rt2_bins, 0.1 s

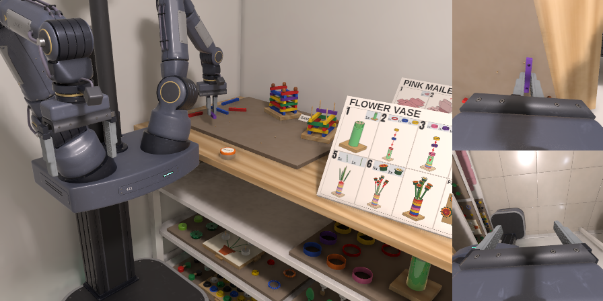R 427 -319 1089, 0 0 -100, 0 -100 0, 110. L -57 461 896, -1 0 -100, -42 -91 0, 11. Base. Camera 1147 -650 1426, -65 65 -39, 70 71 0

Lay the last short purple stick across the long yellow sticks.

0 128 128 128 128 128 128 0 145 136 135 128 127 137 233 128 128 128
